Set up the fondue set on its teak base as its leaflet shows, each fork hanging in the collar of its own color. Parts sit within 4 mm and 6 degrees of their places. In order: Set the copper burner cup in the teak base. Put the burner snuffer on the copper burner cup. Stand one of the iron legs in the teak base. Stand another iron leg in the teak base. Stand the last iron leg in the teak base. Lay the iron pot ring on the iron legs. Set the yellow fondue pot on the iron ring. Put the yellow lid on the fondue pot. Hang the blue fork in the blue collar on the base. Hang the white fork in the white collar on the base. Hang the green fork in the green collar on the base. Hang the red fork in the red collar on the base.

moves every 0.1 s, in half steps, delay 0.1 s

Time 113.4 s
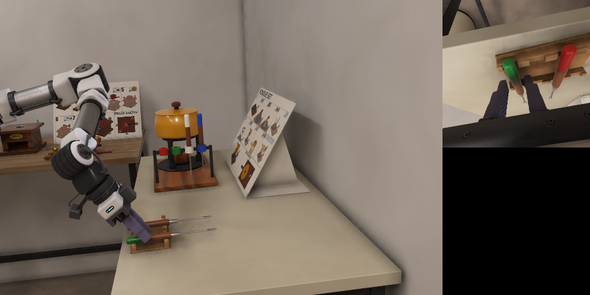C515 R453606460556582511481500598027e406525538

hold
hold
R499500499500500500480
hold
R500500500
hold
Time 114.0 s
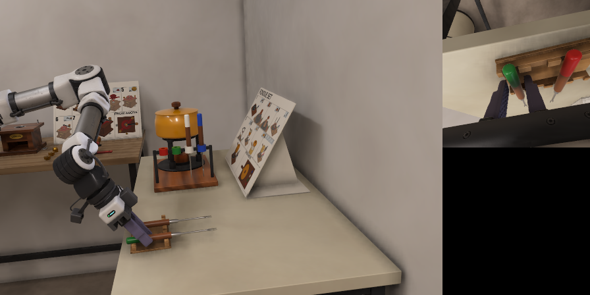C515 R454607460556582511481500598015e407526538

hold
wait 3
R500476500
R500450503499498499500
R502432514487486495500
R506426524479472492500
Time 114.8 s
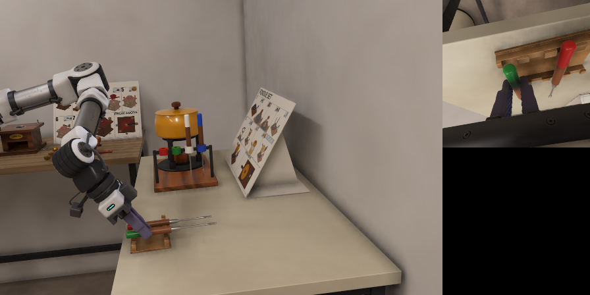C515 R454602461556582511480501598014e406523539

R509422533472462490500
R509418533468456489500e478480544
R508416536467454487500e477484546
R510418537467456487500
R510418537467456487500e480500543
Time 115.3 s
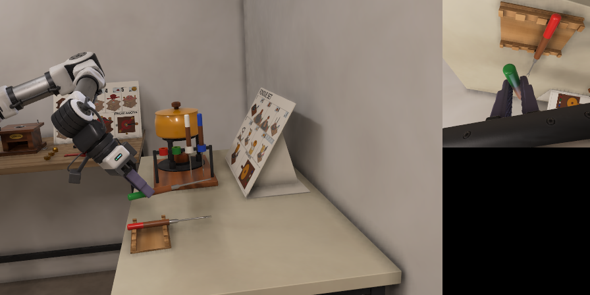C515 R455581469560579510450528582014e400517550

R508418536467456487500e487518542
R510418537467456487500e486510535
R508418539465456489500
R508418539464458487500
R510418537464458487500
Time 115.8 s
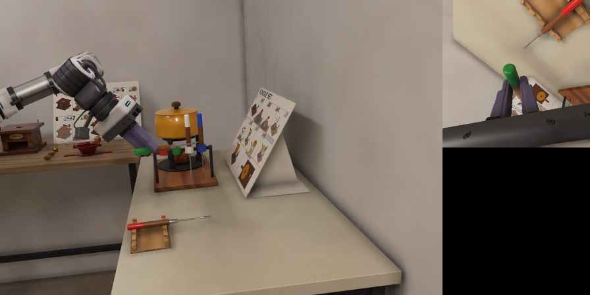C515 R458558479565576510428555542014e395517560

R510422540464458487500
R508430544464460487500
R509440551464460487500
R509450557464460487500
R510466567462460486500e476522541
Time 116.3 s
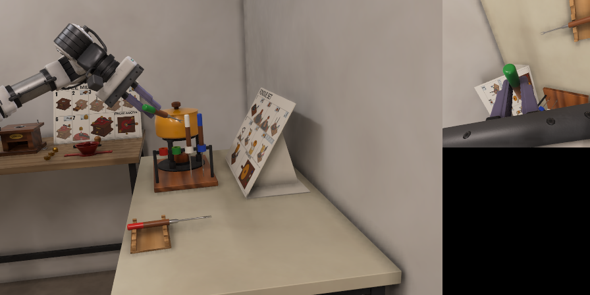C515 R460537493569571511430570487014e387515570

R509480578461460487500e465522551
R509490587461460487500e457522556
R508496588461462487500
R505500588461464487500
R505500591460464486500
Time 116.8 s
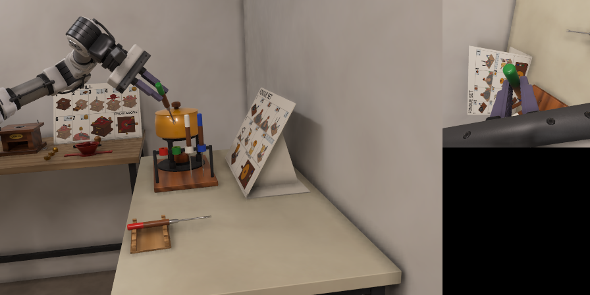C515 R462533515574567512452563439014e377524585

R503500589458462487500
R500498589458464487500
R499498588458464487500
R498498589458464487500
R496500590458466487500e458560528
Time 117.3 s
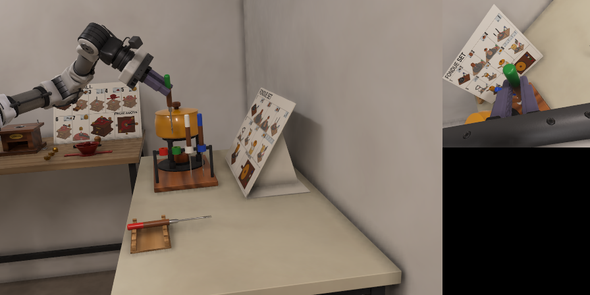C515 R463533537577563512482540410014e367535594

R496500590458466487500
R495502583461468487500
R496508572465472489500
R498522545479482492500
R499534520492492497500
